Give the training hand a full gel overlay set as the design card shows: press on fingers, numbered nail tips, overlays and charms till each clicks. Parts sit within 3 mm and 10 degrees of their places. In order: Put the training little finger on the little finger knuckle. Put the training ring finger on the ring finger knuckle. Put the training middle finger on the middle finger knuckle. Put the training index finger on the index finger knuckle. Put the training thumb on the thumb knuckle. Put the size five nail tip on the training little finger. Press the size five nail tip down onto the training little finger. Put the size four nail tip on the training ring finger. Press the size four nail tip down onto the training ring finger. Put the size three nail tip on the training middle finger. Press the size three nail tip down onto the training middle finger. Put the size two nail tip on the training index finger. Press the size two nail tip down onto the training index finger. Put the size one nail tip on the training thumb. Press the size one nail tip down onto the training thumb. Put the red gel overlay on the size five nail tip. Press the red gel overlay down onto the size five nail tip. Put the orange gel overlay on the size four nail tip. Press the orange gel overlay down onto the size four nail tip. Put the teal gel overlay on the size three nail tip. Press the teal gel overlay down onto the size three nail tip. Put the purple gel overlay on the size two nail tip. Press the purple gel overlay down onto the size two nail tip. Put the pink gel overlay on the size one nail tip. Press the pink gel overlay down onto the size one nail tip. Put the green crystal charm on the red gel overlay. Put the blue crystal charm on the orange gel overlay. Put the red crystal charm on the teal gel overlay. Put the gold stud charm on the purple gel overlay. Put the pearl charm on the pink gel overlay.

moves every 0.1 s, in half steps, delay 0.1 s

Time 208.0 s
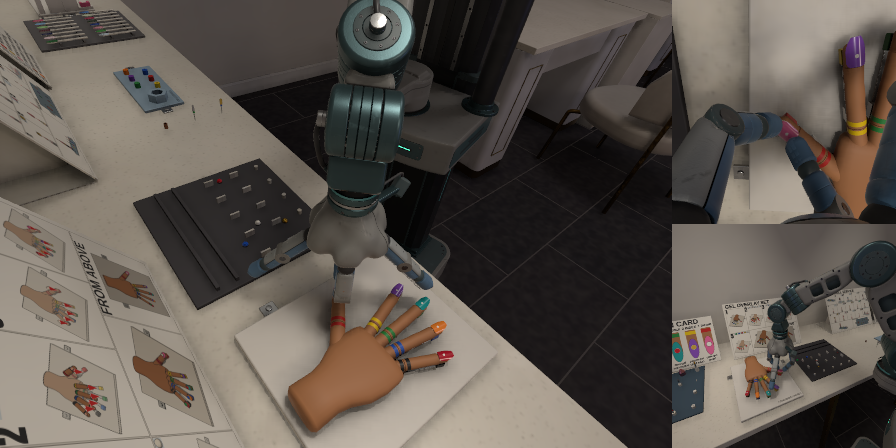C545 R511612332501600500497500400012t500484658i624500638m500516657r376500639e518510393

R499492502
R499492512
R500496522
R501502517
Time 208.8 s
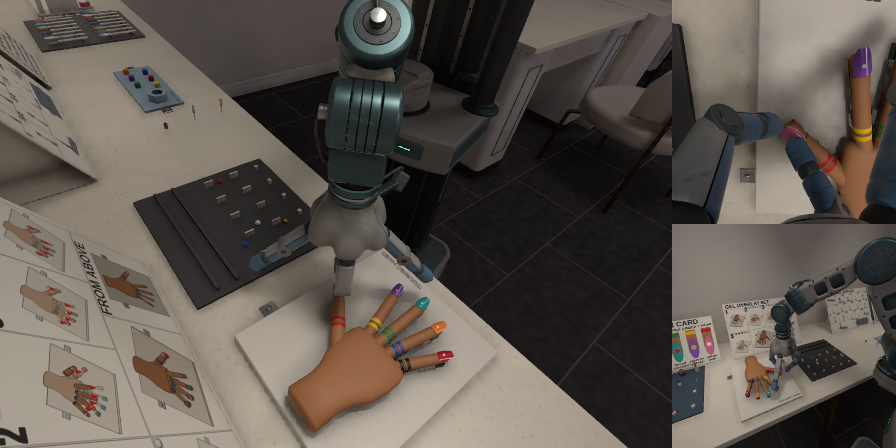C545 R512612335500600500497500400012t500484658i624500638m500515657r376500638e518508396

R499522502502500501500
R499520504m500503502
Rm500505503
Rm500506504
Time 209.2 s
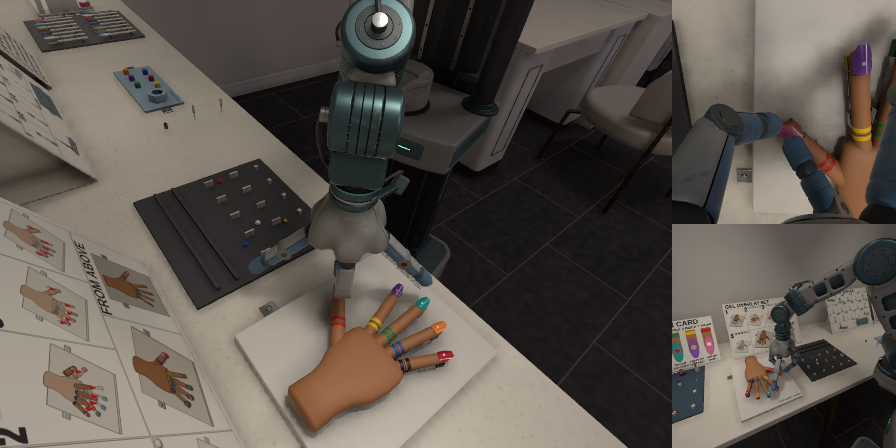C545 R512613334500600498498498400008t500484658i624500638m500512655r376500638e518509395

Rm500507505
Rm500508505
R497502508m500509506
R496478509m500510506
R487462513
R473458523m500502501
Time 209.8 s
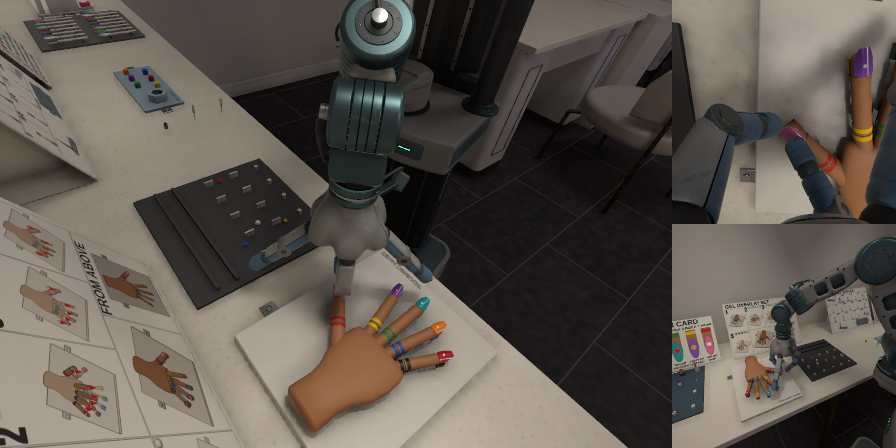C545 R511611335500600499498499400014t500484658i624500638m500517659r376500638e518508396

R464472529m500497498
R469486525m500495497
R480496516
hold
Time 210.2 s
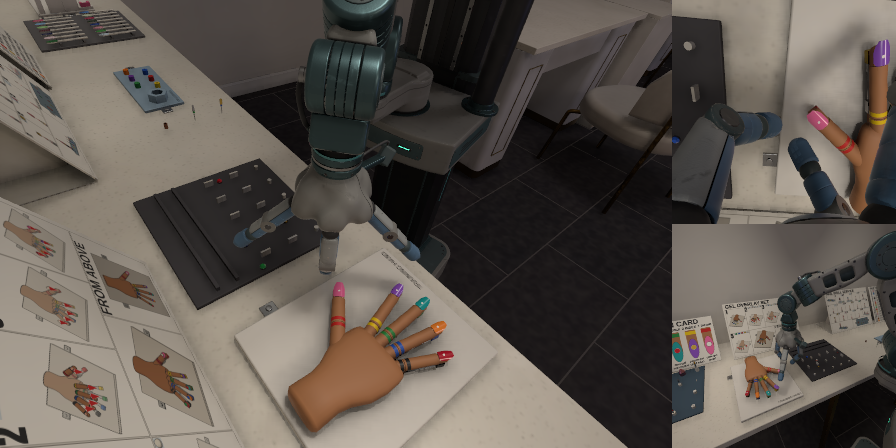C545 R505605340500600500497500400015t500484658i624500638m500518659r376500638e516505403

hold
R500500500
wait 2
Rt500489504m500511504
Rt500464508m500536508
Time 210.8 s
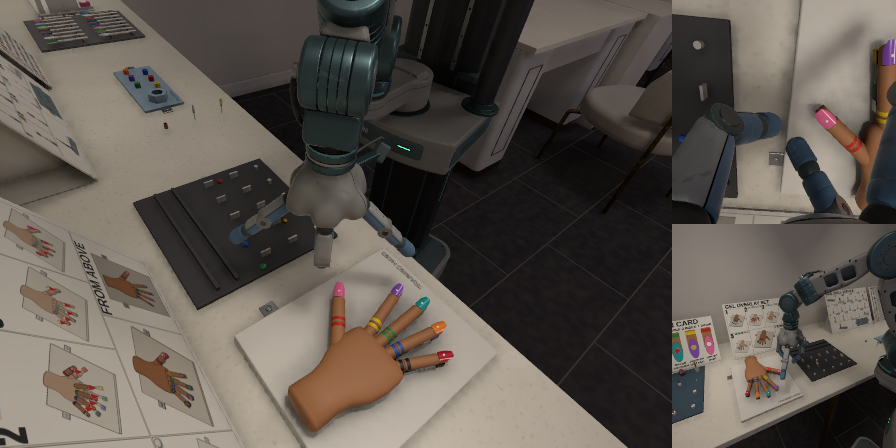C545 R504605341500600500497500400013t500484658i624500638m500516658r376500638e515505403

Rt500447505m500561504
Rt500441497m500565497
Rt500455492m500547492
Rm500525493
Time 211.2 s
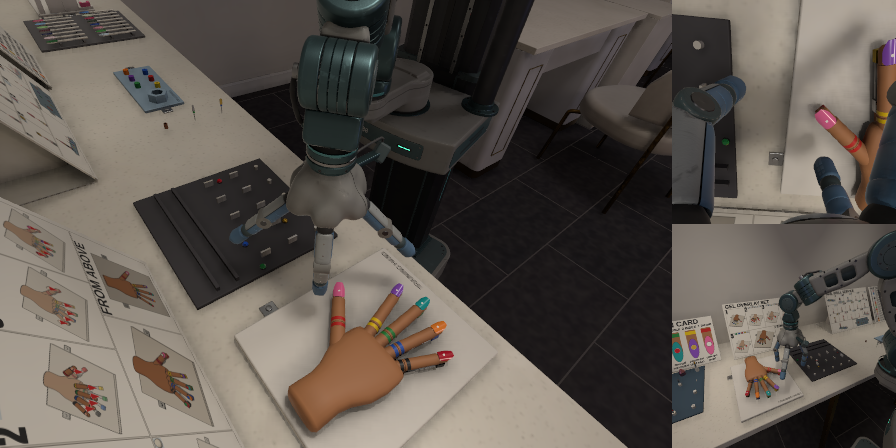C545 R504605341500600500497500400117t500432664i624500638m500568665r376500638e515505403

hold
hold
R496500502500494500500t500505500m500495499
R492500502500490500500t500512500m500489500
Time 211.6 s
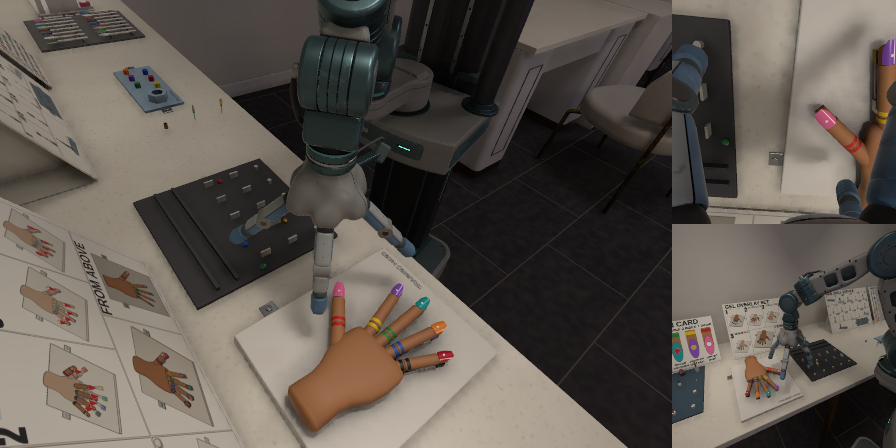C545 R504605341500600500497500400160t500407657i624500638m500592658r376500638e515505403

R486500503500484500500t500512500m500489500
R483500503501482498500t500511500m500489500
R482502505501478498500t500511500m500489500
R479502506498474499500t500511500m500489500
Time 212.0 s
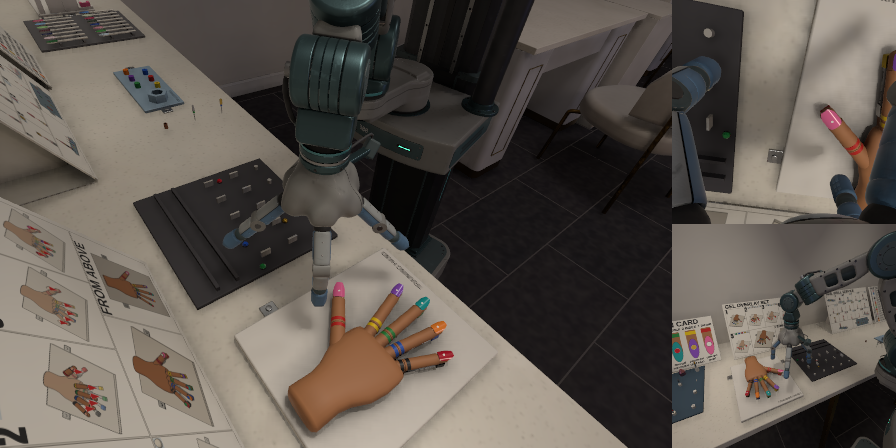C545 R502605341500600500508500400141t500420658i624500638m500581658r376500638e514505403

R478504504498470499500t500511500m500490500
R472504506500468500500t500511500m500490500
R469506506501464498500t500511500m500489500
R468506508501460498500t500511500m500490500
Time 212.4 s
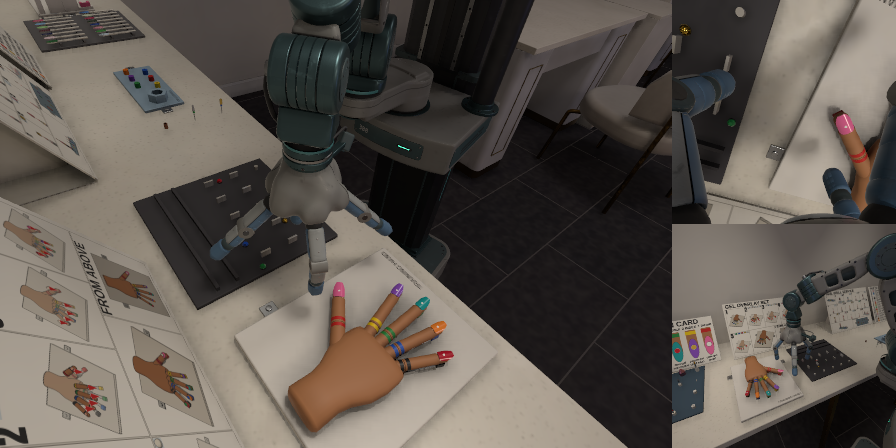C545 R497606343501600500529500404115t500434658i624500638m500568658r376500638e510506404

R468508508500460500500t500511500m500489500
R468510508500460500500t500512500m500489500
R469512506500462500500t500512494m500489500
R468514508501464498500t500513483m500488495
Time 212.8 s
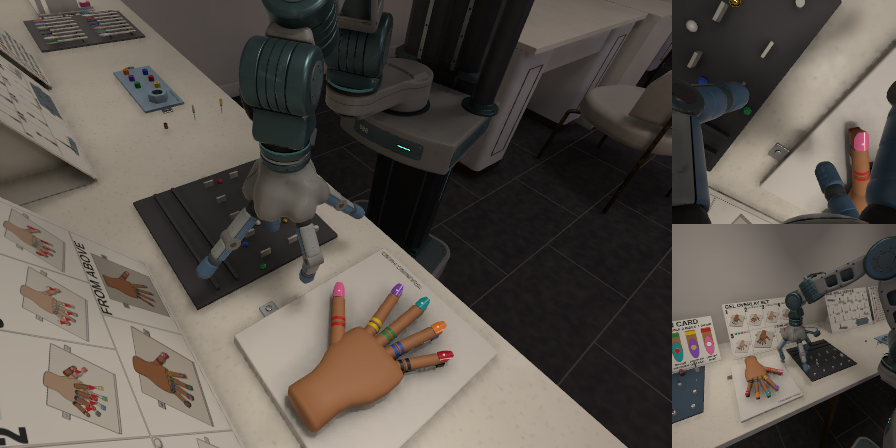C545 R491608344502600501555500417088t500448658i624500638m500556658r376500638e506507404

R474516507501468498500t500511477m500487486
R475518505500470500500t500512477m500488480
R479520506500474500500t500511485m500487474
R482520505500478500500t500510493m500489481
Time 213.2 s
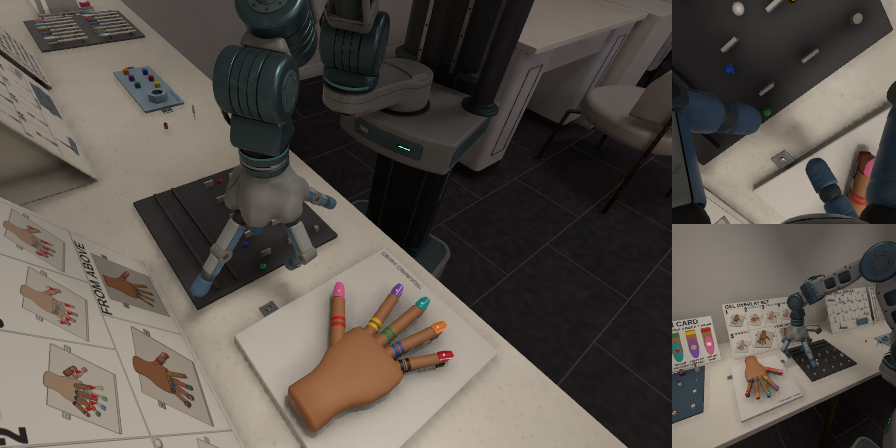C545 R485611345502600502574500433056t500465635i624500638m500540647r376500638e502509403

R485522504500482500500t500508497m500490488
R489522502500486500500t500512499m500491495
R493522500500490500500t500505500m500487499
R494520501500494500500t500505500m500489500
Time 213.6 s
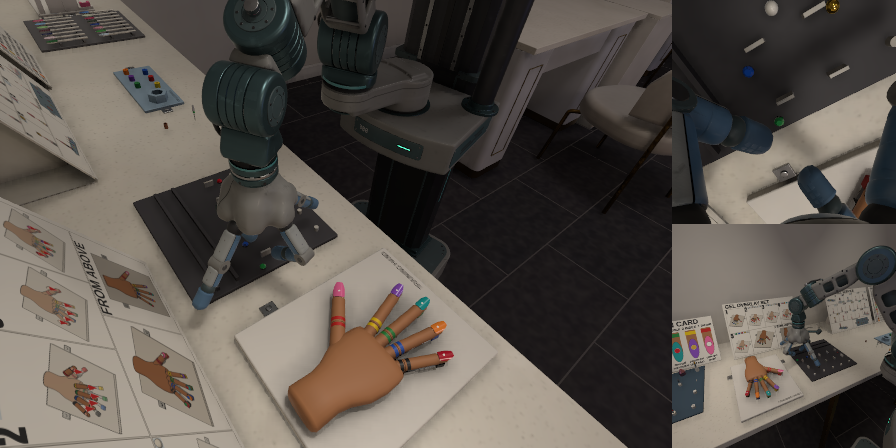C545 R481615346502600503583500444031t500477627i624500638m500528628r376500638e500511402

R497516501t500501499m500498499
R497510501t500507497i497500502m500496495r502500502
R500506500t500501499i499500500m500497498r501500500
Rt500502498i497500503m500493496r503500502
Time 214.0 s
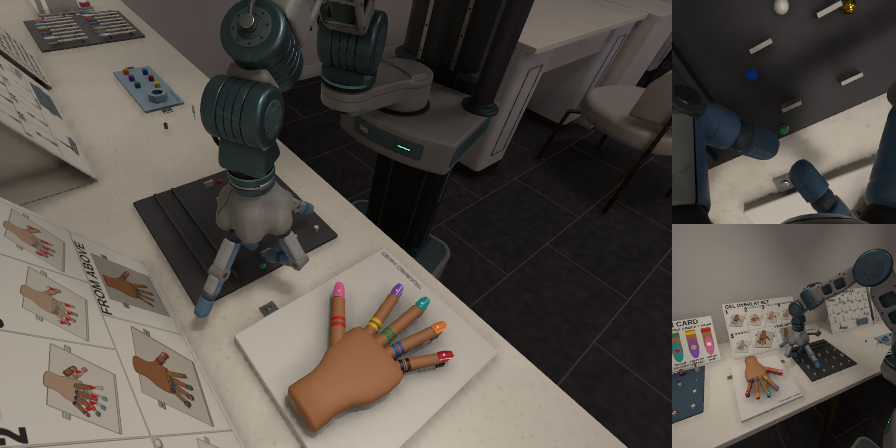C545 R481619346502600503584500446017t500483626i624500639m500519626r376500638e499513400

Rt500499502i502500498m500499503r499500499
Rt500502500i500500501m500500501r501500500
Rt500499502i502500498m500502503r498500498
R499508502i501500499
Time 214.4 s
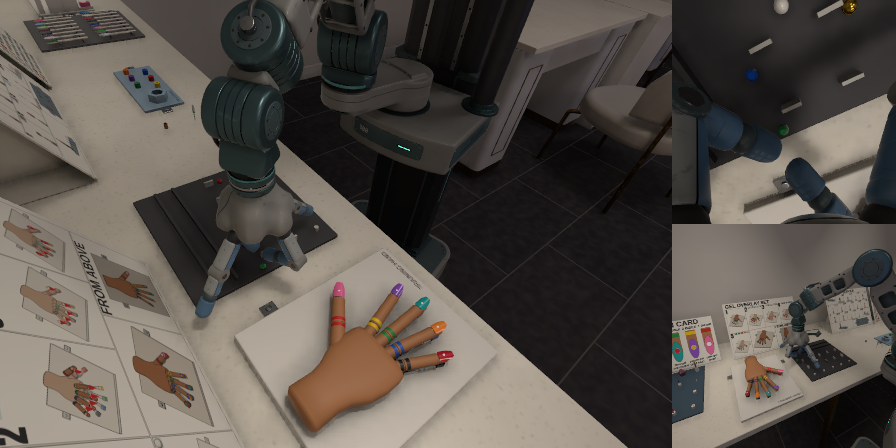C545 R481619346502600503584500446012t500484626i623500639m500515626r378500639e499513400

R501524503
R501532503
R500532500
R500524500
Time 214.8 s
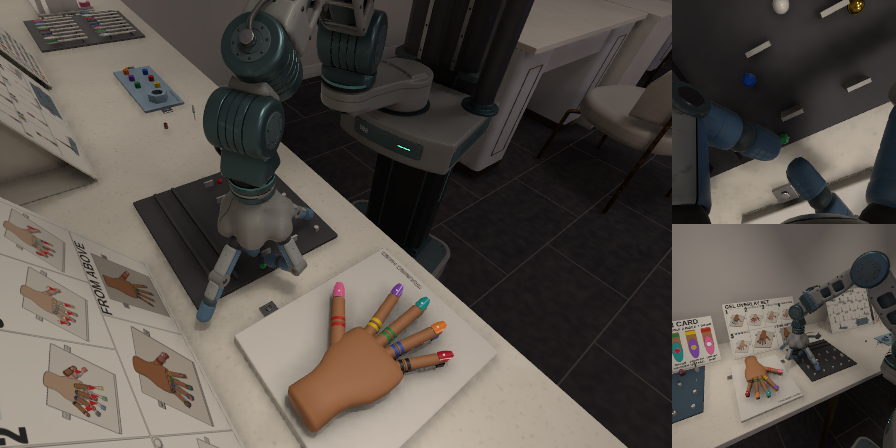C545 R481623347502600503584500446014t500483627i624500638m500516627r377500638e498514399

R500518500
R500514500
R500510500
R500510500500498500500r502500502
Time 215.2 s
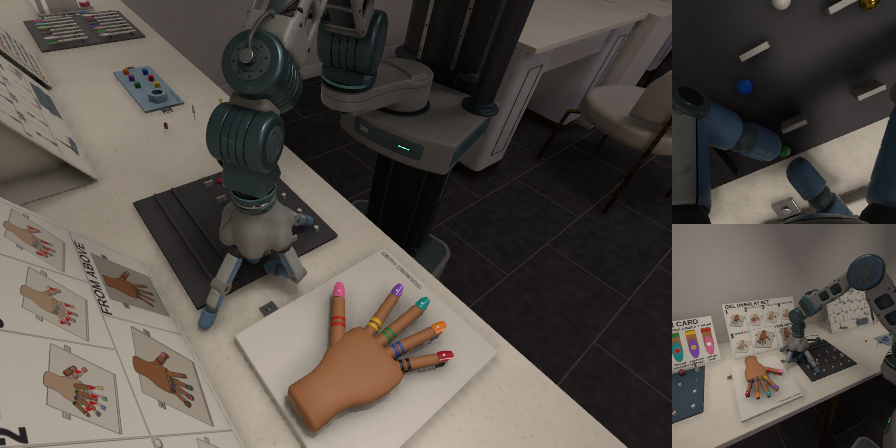C545 R481627347502600503584500446014t500483627i625500637m500516627r376500637e498516397

Rr502500502
Ri498500502
Ri497500503
hold
Rt500505500m500495500r502500502
Ri498500502r501500501
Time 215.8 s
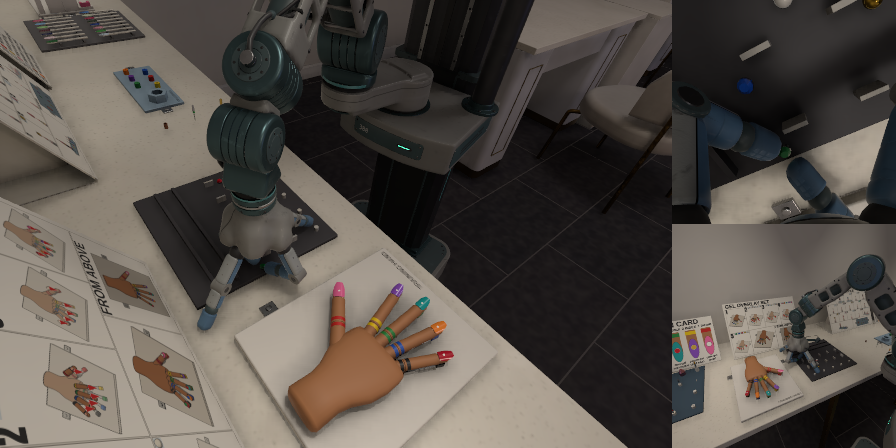C545 R481627346502600502584500446014t500484627i626500636m500516627r375500637e498516397

Rt500505500m500495500
Rt500505500m500495500
Rt500505500m500495500
Rt500505500m500495500
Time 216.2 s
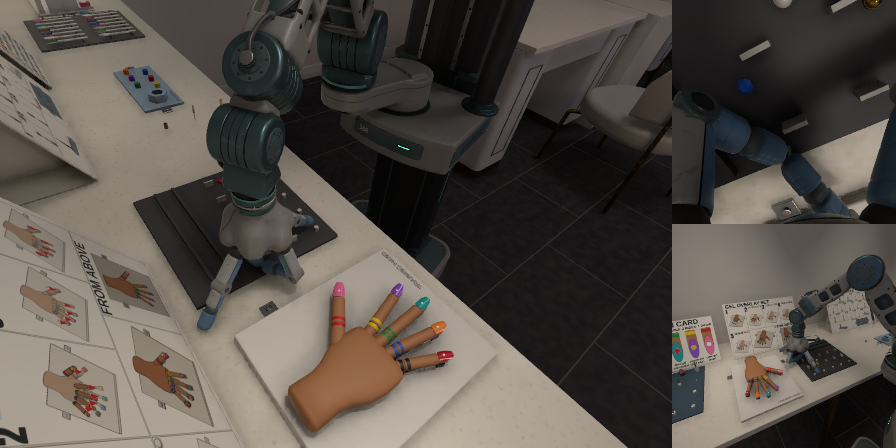C545 R481627346502600502584500446002t500490628i626500636m500511628r374500636e498516397

Rt500501498m500498498r503500503
Rt500502496i494500505m500496495r506500506
Ri493500507
Ri493500506
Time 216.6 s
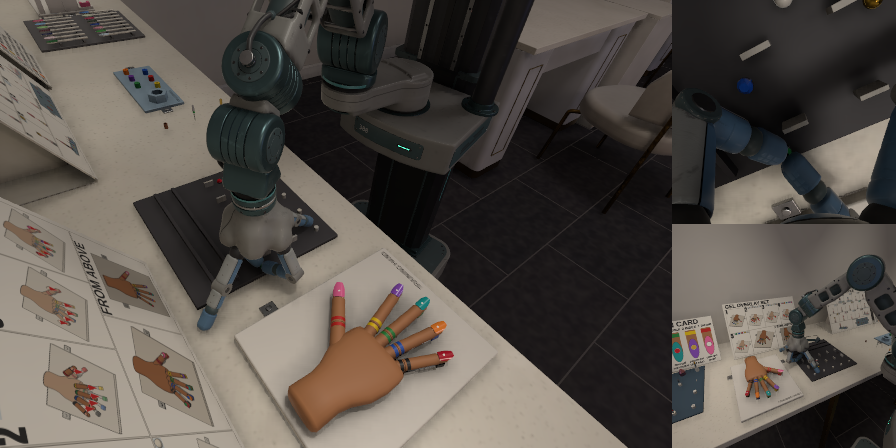C545 R481627346502600502584500447002t500490628i626500636m500511628r375500637e498516397

R501504503t500502498r507500507
R501484503
R503458499i493500507r507500507
R516434491500498500500i492500506r508500506
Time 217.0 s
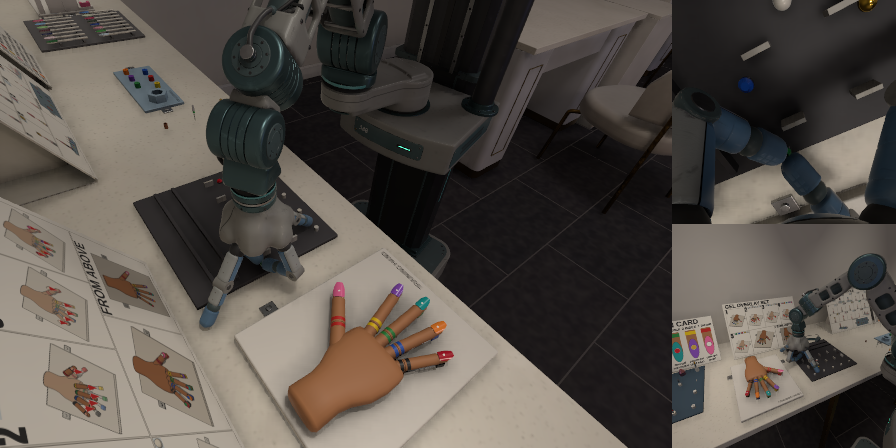C545 R481625347502600503585500447002t500490628i621500641m500511628r380500642e498515398

R535424480500496500500i492500506r507500505
R566434462502492501500i493500505r506500504
R593450447502488501500i493500505r507500505
R610466436501486498500i493500505r507500505e550506468
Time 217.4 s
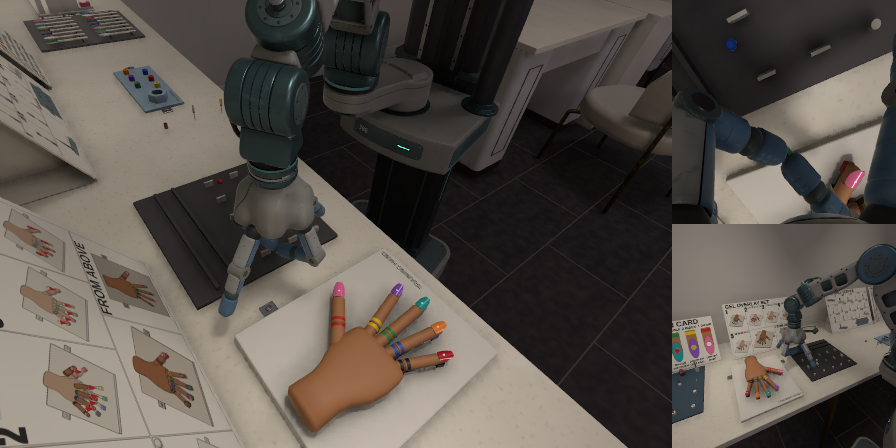C545 R490611341501600502587500450002t500490628i613500647m500511628r388500647e504510401

R614476434501486498500i493500504r507500504e551514460
R614486434500486500500e556516453
R617492434500486500500
R617498434500486500500i496500502r503500502
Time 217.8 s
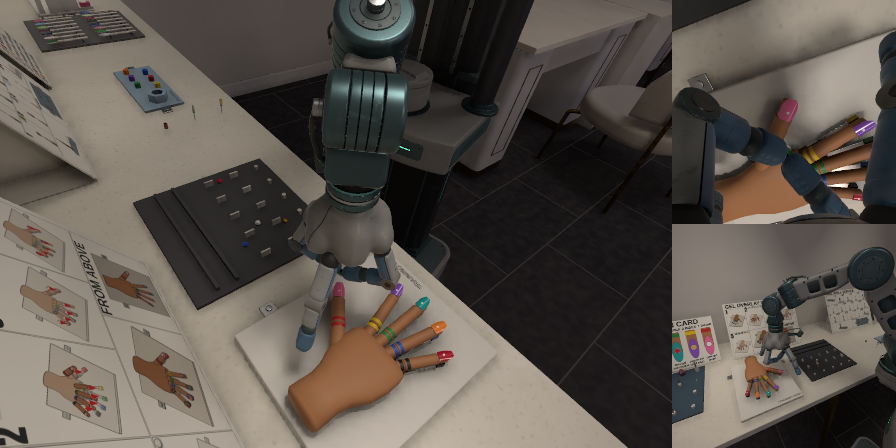C545 R514606327501600503591500459002t500490628i605500652m500511628r395500652e515512393

R613502436500486500500
R605508440498488499500
R594514445498488499500
R575522456498490499500
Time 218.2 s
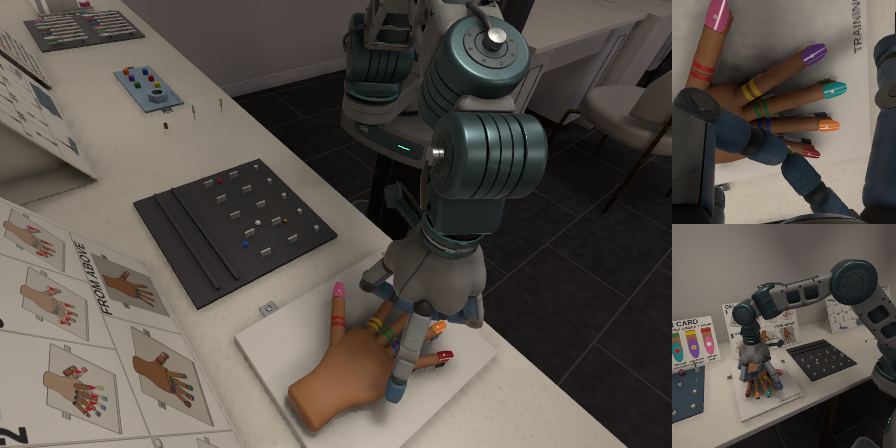C545 R537607314501600504595500468002t500490628i602500653m500511628r397500654e528518381

R557530468
R530534484498498499500
R509532494
R500520500
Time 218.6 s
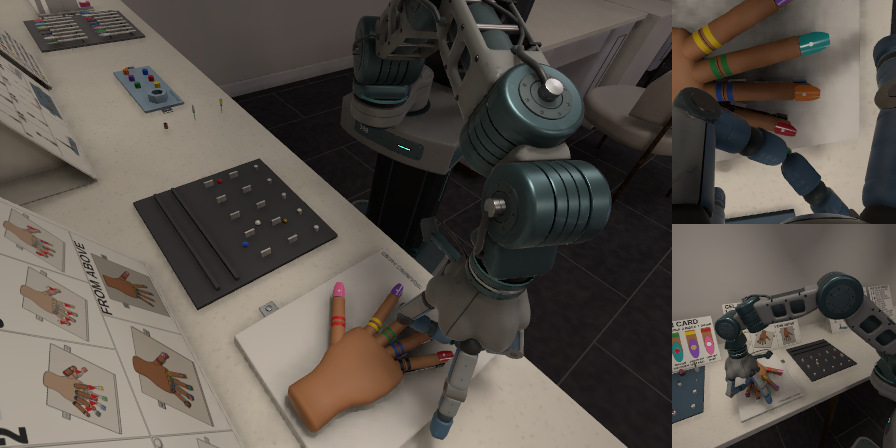C545 R547613308501600504596500472002t500490628i602500654m500511628r398500654e536525374

hold
hold
hold
hold
R498510499t500503497i502500499m500494494r498500499
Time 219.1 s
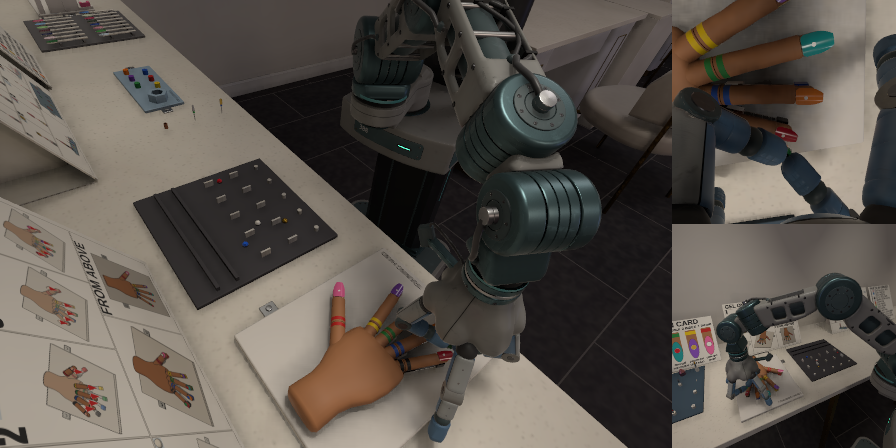C545 R547615308501600503596500472002t500490628i602500654m500511628r398500654e536526374

R498520499t500505496i501500500m500491491r499500499
R498524499t500506495i498500501m500490490
R500520500i496500502r502500501
R500516500r504500502
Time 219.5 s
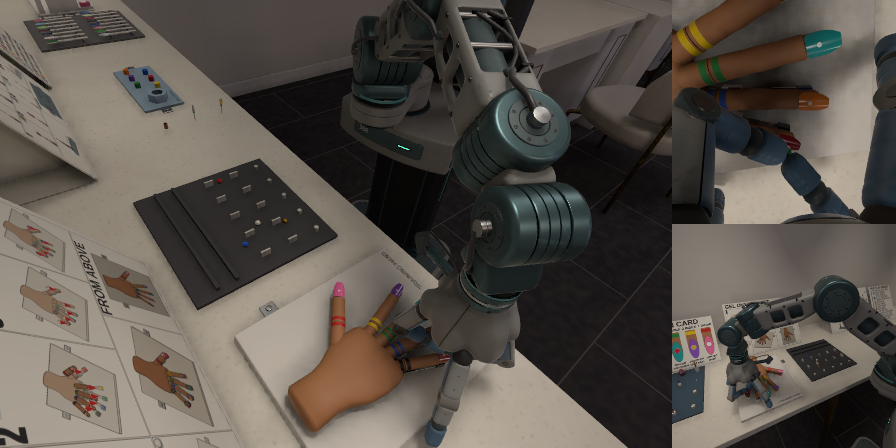C545 R547619308501600503596500472002t500490628i602500654m500511628r397500653e536527373

R500516500i497500501r505500502
R500516500
R500518500
hold
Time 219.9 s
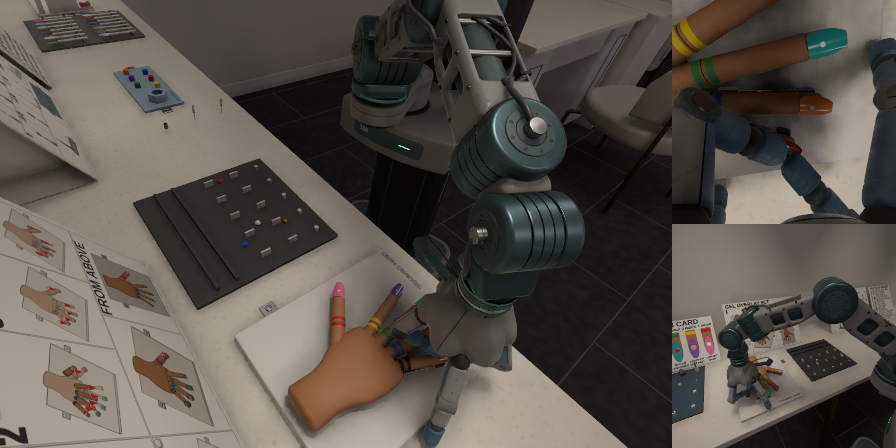C545 R547621308501600503596499472002t500490627i598500655m500511627r402500655e536528372

hold
hold
R498506499t500503498m500495496
R497496501t500500501m500500501
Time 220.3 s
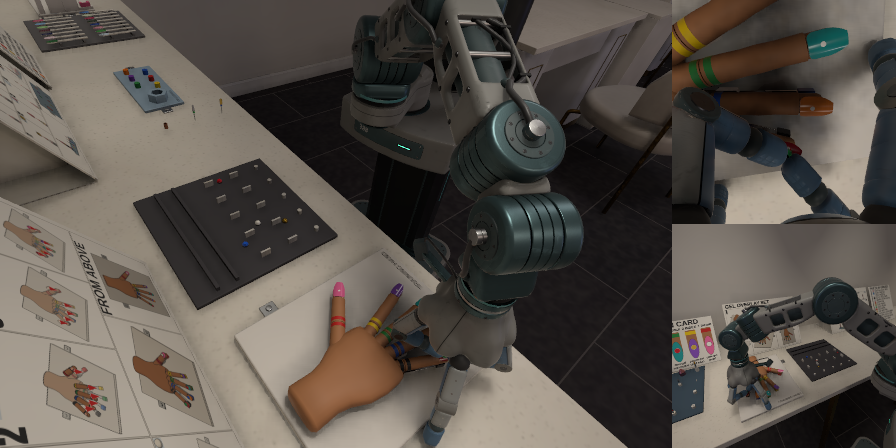C545 R547621308502600503596499472002t500490626i598500655m500511626r402500655e536528372

R497480501t500498500m500502500
R493462503t500495500m500505500
R473458518500498500500t500495500i503500498r497500498
R447464537500496500500t500496500i514500492r486500492
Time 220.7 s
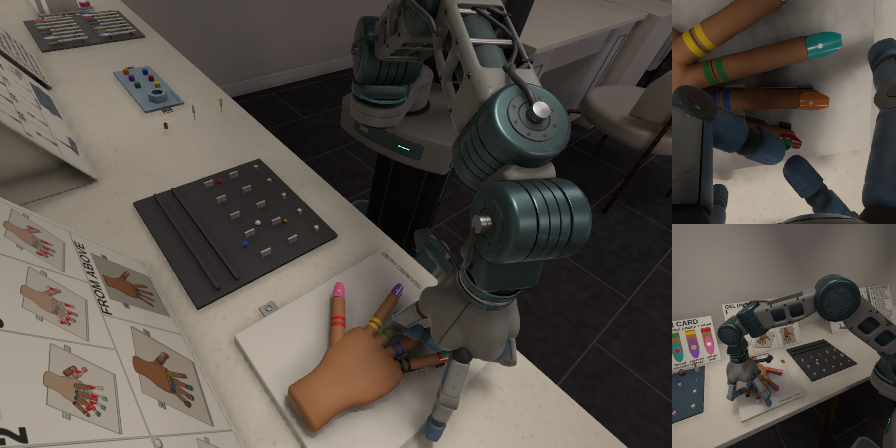C545 R546616309501600503596499472008t500487627i598500655m500514627r402500655e536526373

R420474552500496500500i518500489r482500489
R404482561500494500500
R398490566502494501500t500499501i510500493r486500490
R397492568502494501500i507500495m500500501r490500493
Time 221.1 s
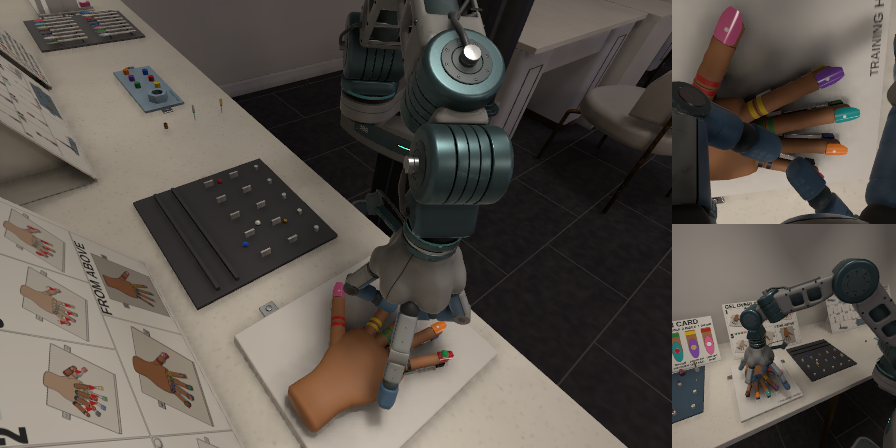C545 R529611320501600502597500476013t500484627i615500645m500516627r385500645e526518383

R397496568i506500495r493500494
R397498568503496499500i506500495
R397502568503494499500
R397506568500494500500r499500499
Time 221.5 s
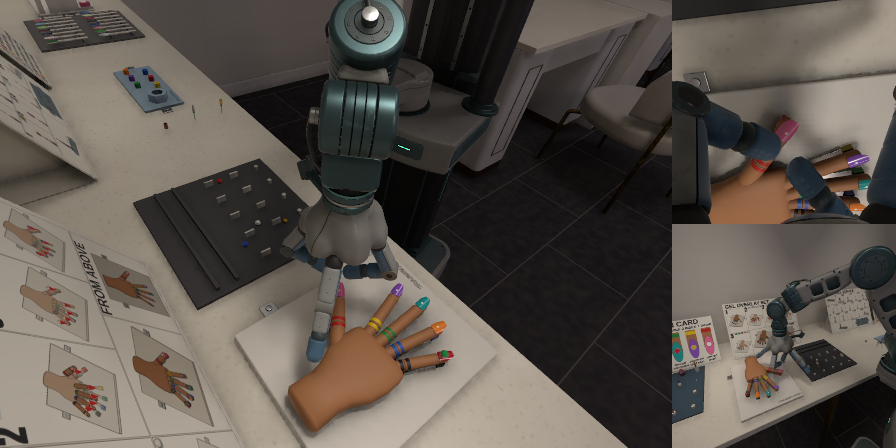C545 R507611334501600503598500479014t500483628i622500640m500516628r376500639e514512394

R397508568500494500500
R401510566
R410514560502496501500
R420516552502496501500
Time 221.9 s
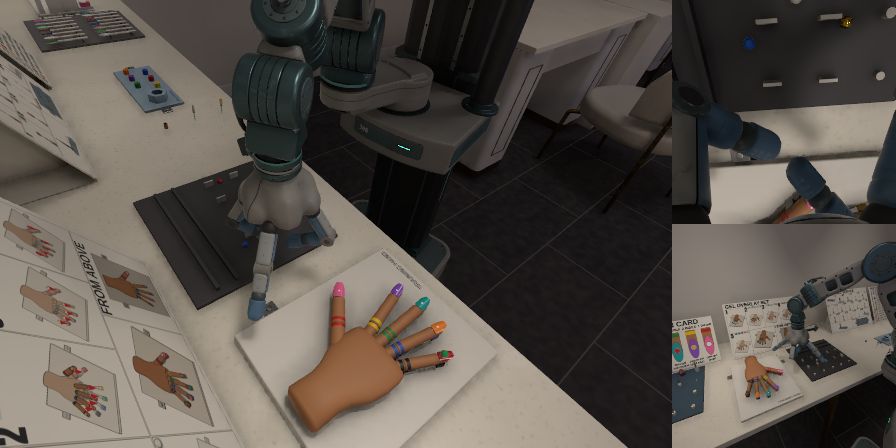C545 R486613348501600503598499483014t500483628i624500638m500516628r376500638e503509404

R434520545502496501500
R448522535
R466522523499498502500
R481522514
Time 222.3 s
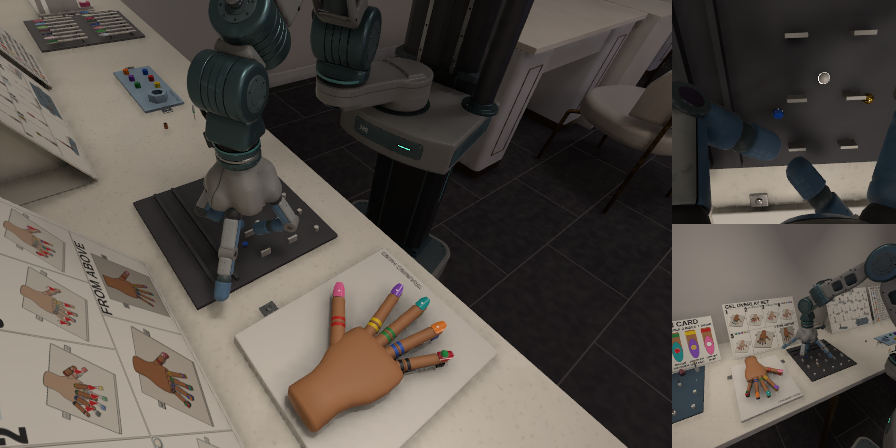C545 R473617357501600503599500485014t500483628i624500638m500516628r376500638e496510409

R491514506
hold
hold
hold
R500516500
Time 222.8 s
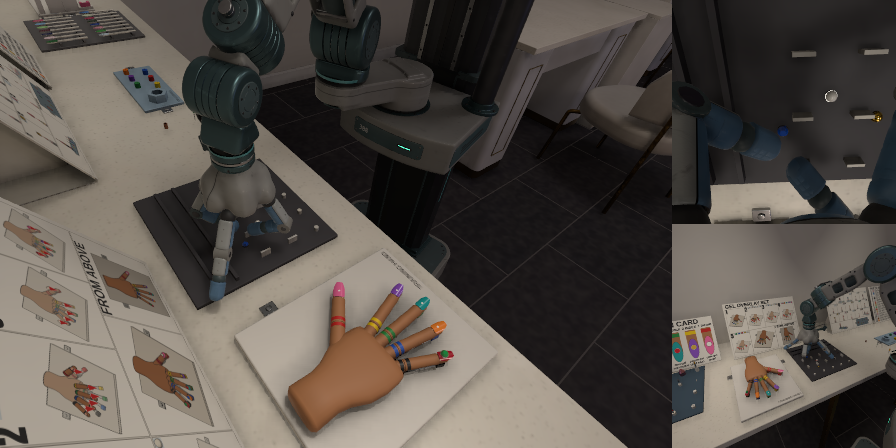C545 R471619358500600503599500486014t500483628i624500638m500516628r376500638e494511409

R500532500
R500534500
R500528500
R502522501
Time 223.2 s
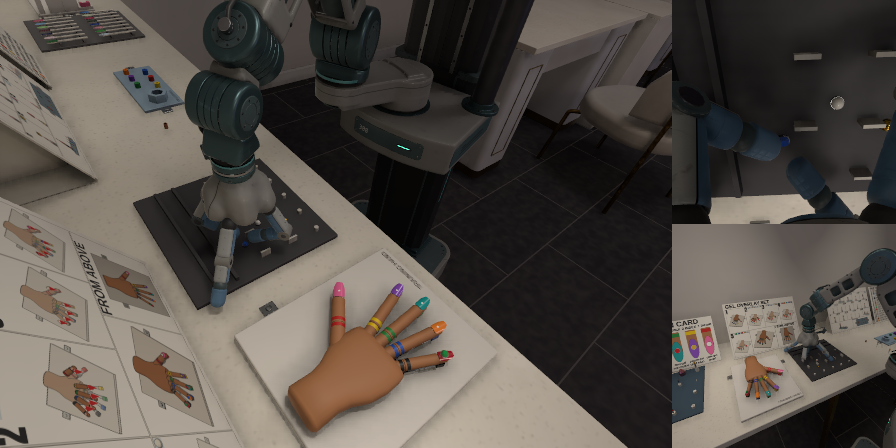C545 R471624358500600503599500486014t500483628i624500638m500516628r376500638e493512407

R500516500
R500510500r499500499
R500510500r499500499
hold
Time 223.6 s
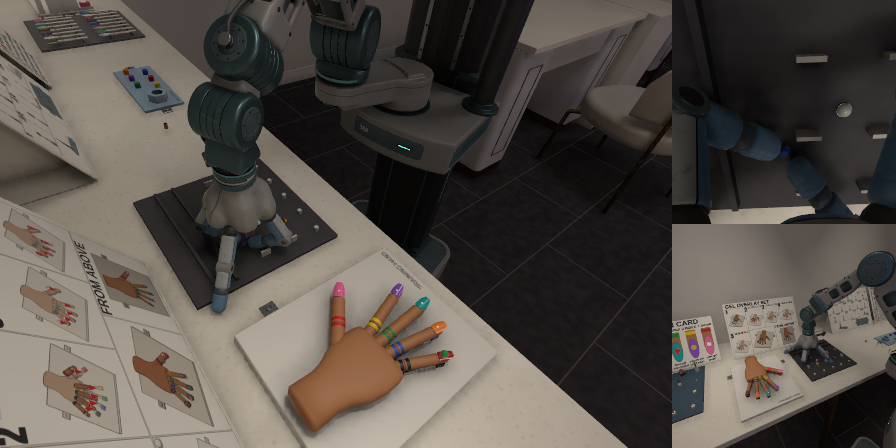C545 R471627358500600503599500486014t500483628i625500637m500516628r375500637e493514405

Ri498500502
hold
Ri497500503r501500501
hold
Rt500505500i498500502m500495500r503500502
Rr502500502
Rt500505500m500495500
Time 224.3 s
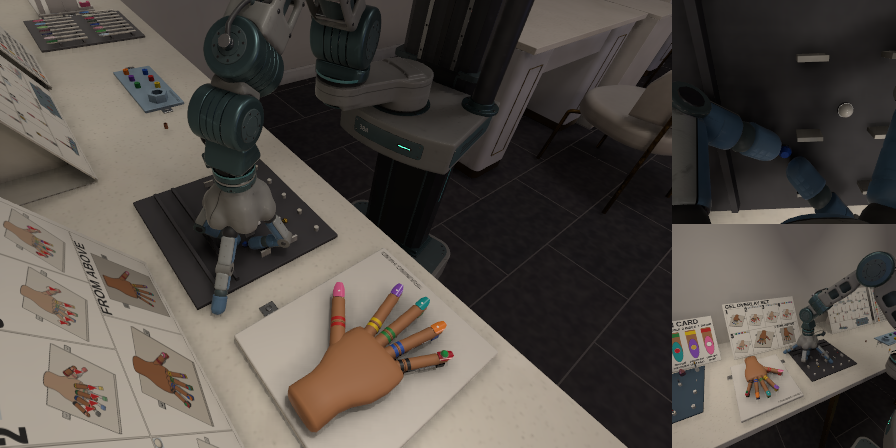C545 R471627358500600503599500486012t500484628i626500636m500515628r374500636e493514405

R501506503t500505500m500495500
Rt500505500m500495500
Rt500501499m500497499
Rt500501498i496500503m500497497r503500503
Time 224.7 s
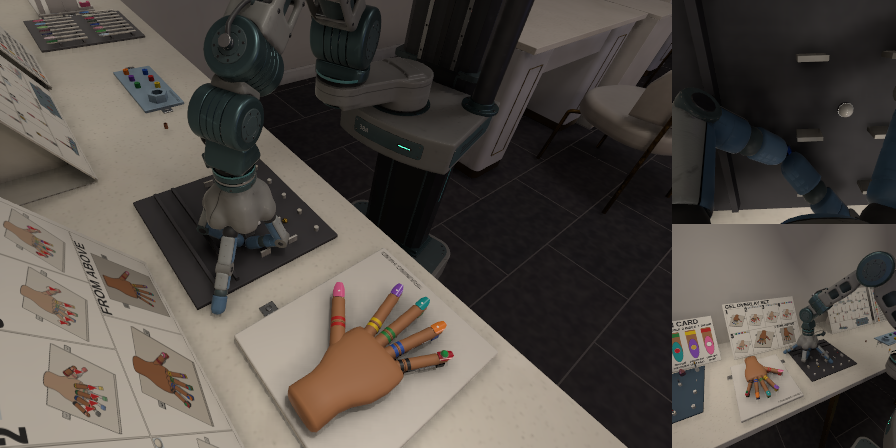C545 R471627358500600503599500486002t500490629i626500636m500511629r374500636e493514405

Rt500502496i494500506m500496495r507500506
Rr507500507
hold
R501496503t500502498
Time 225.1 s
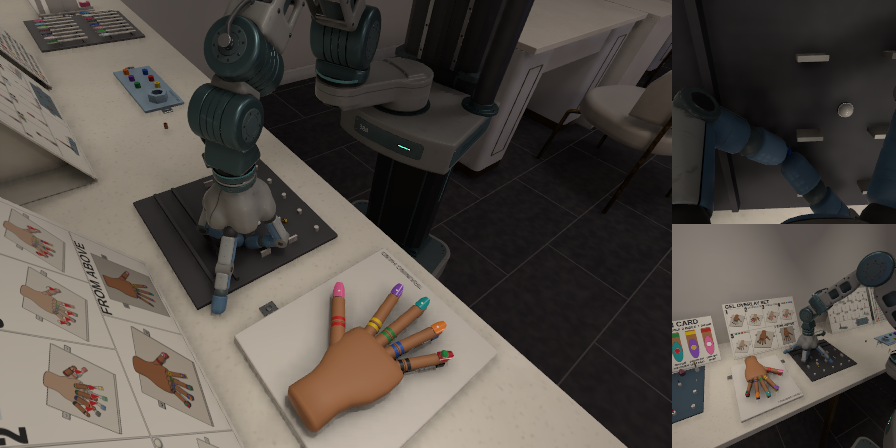C545 R471627358500600503599500486002t500489628i626500637m500510628r374500637e493514405

R501474503i493500507r507500507
R502448501i493500506r507500506e506482531
R506424499i492500506r508500506
R522414488i493500505r507500505
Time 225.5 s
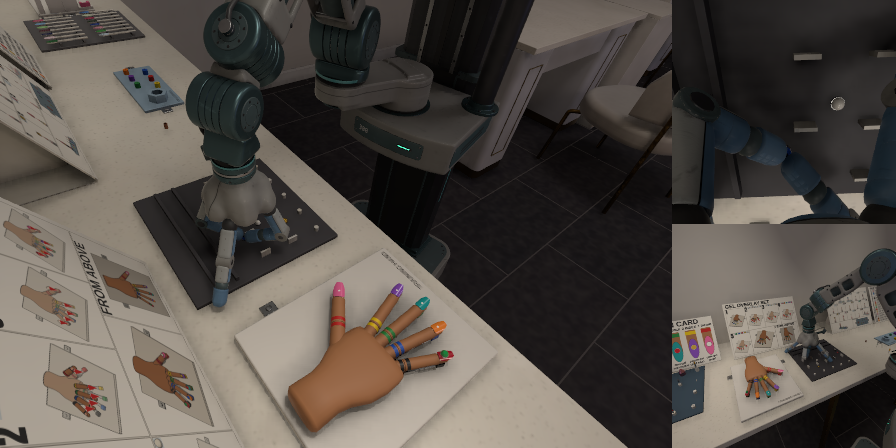C545 R472622358500600503599500486002t500489627i619500643m500510628r381500643e494512408

R552416472500502500500i493500505r507500505
R578426458498502499500i493500505r507500505
R595442451i493500505r507500505
R603458446498502499500
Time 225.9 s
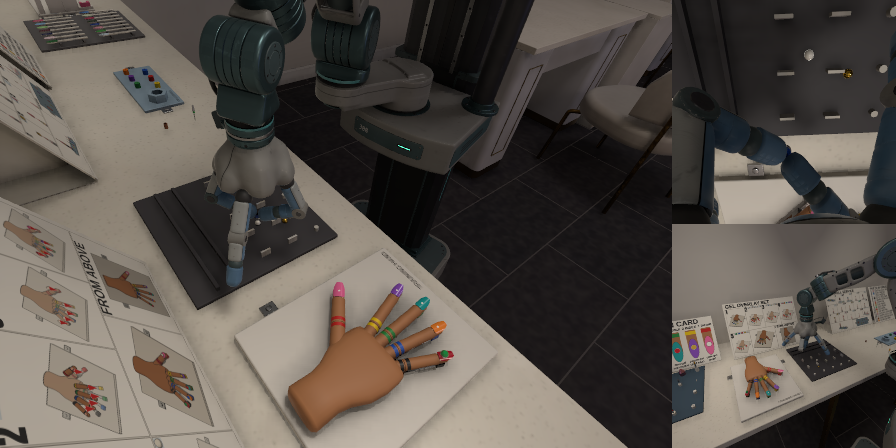C545 R481605353500600502599500485002t500489627i611500649m500510628r389500649e501506413

R608470442
R610480444497502501500i499500500r500500499
R611488442497502501500
R611496442497502501500r501500500
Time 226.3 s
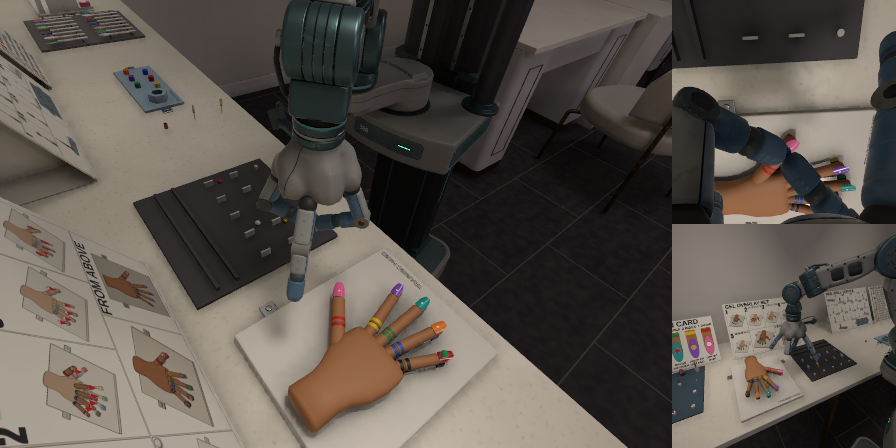C545 R503598341500600500599500483002t500489627i606500652m500510628r394500652e511505408

R611502442i497500501r504500502
R610510444496502499500
R607518444
R599526448496502499500
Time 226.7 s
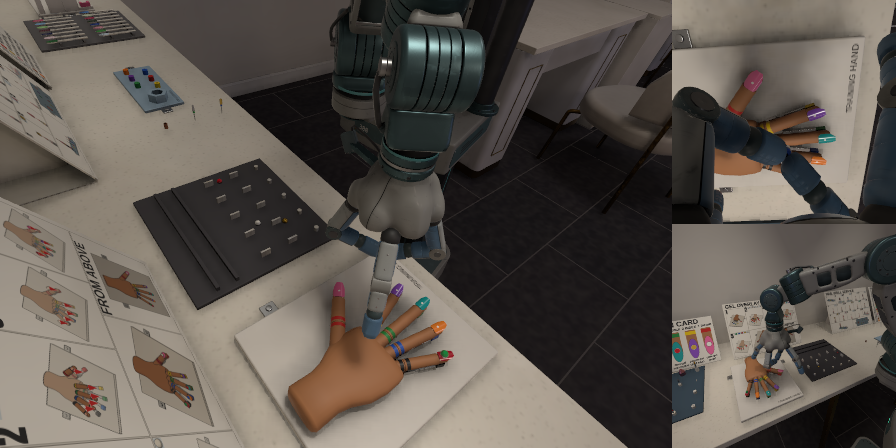C545 R526598329499600499598500482002t500489627i604500652m500510628r396500653e522508398

R589536453
R565546467
R537556481
R513552492
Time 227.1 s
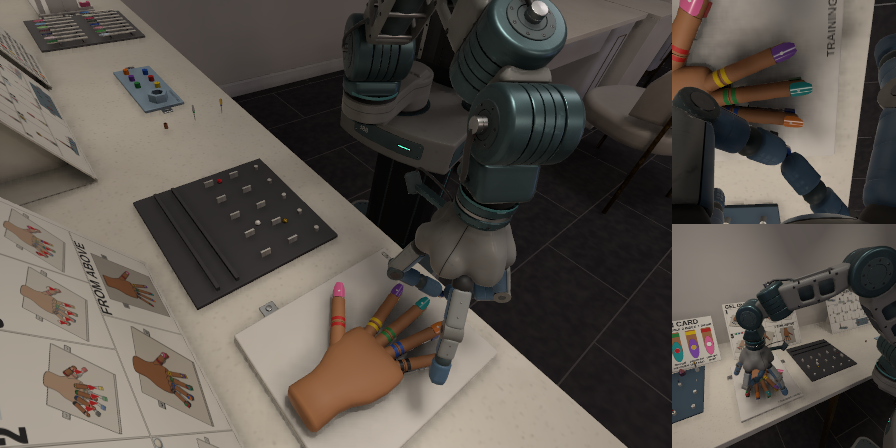C545 R545605320499600498598500481002t500489627i603500653m500510628r397500653e533513387

R504542498
R500526500
R499512502
hold
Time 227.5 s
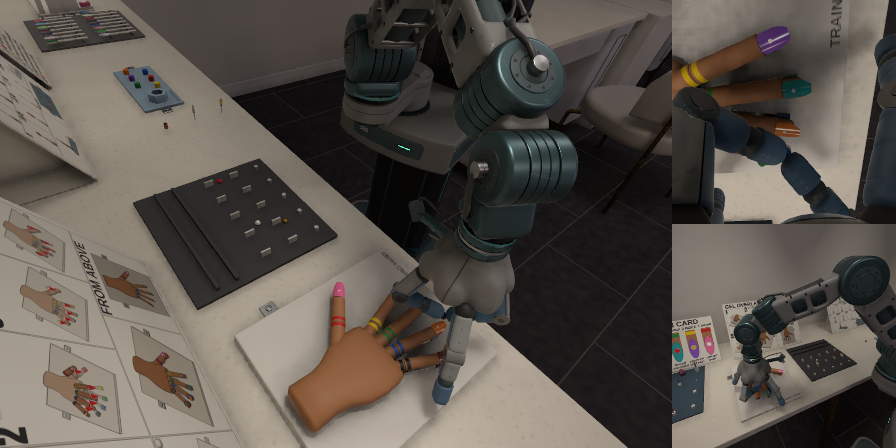C545 R547614318499600497598500481002t500489627i603500653m500510628r397500653e535517384

hold
hold
R498510499t500503498m500495496
R498520499t500505497i501500500m500493493r499500500
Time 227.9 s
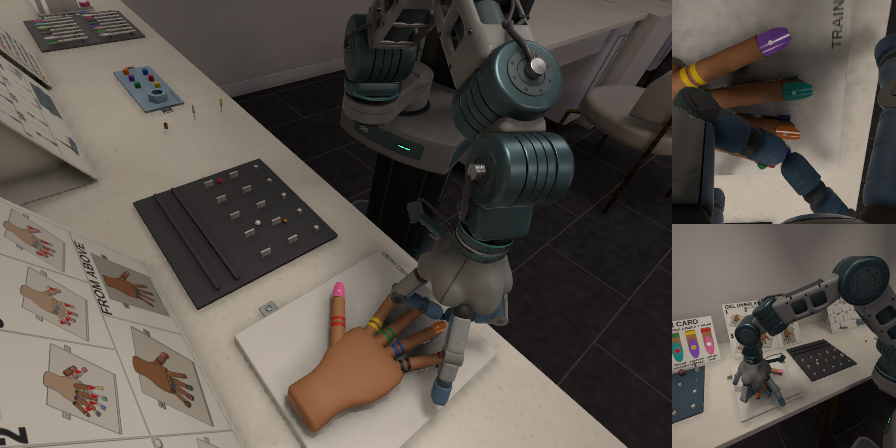C545 R547615318500600497598500481002t500489627i603500653m500510628r397500653e534517384

R498522499t500506495i499500501m500490491r501500501
R500520500i497500502r503500502
R500516500i496500502m500490490r504500502
R500516500i496500502
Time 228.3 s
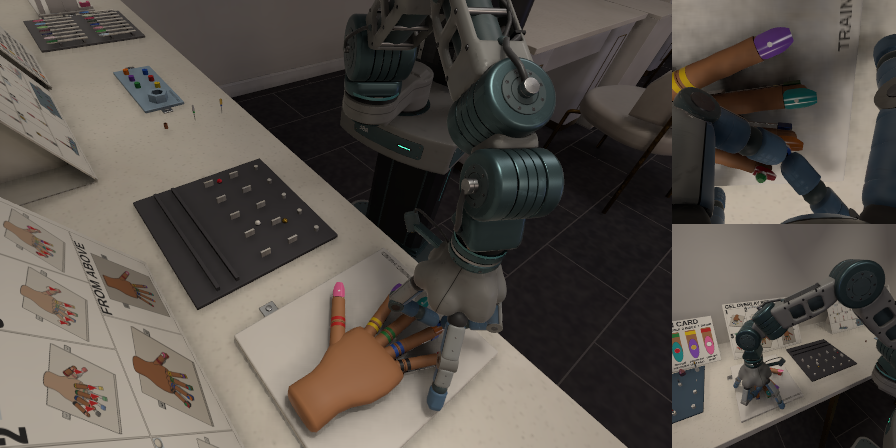C545 R546619318499600497598500481002t500489628i602500654m500510628r399500654e535518382

R500516500r502500501
R500518500
Ri498500501m500490491r502500501
R497514501
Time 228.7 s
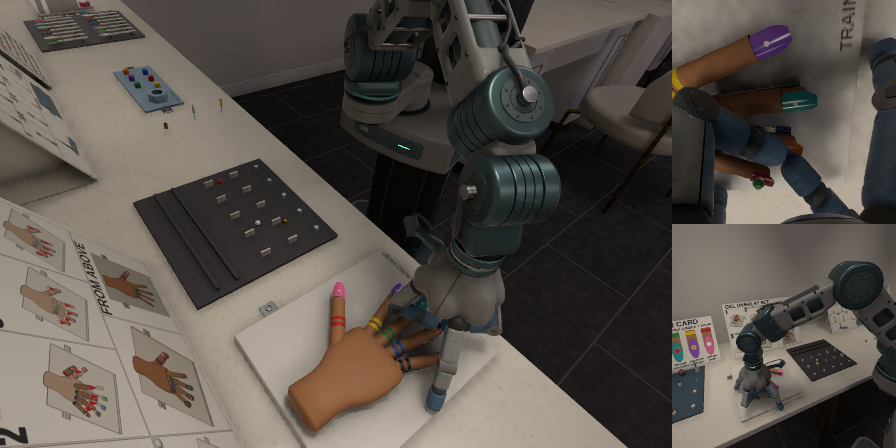C545 R547621318500600496598500481002t500489626i599500655m500511626r401500655e535519381

hold
hold
R497506501t500503498m500495496
R497496501t500500501i501500500m500500501r499500500
